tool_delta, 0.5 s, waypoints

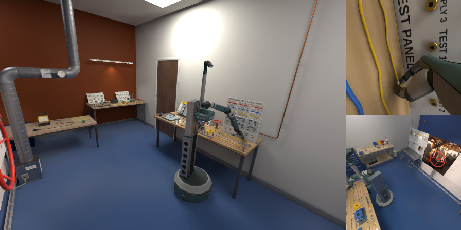R 1111 916 1959, 47 81 -35, 57 2 82, 3, tips 15 34 124, 16 59 125, 6 44 71. Base. Camera 1711, 2 28 96, 100 -5 0

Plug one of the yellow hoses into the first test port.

R500500499500500500497t502518494i503484494m500500495
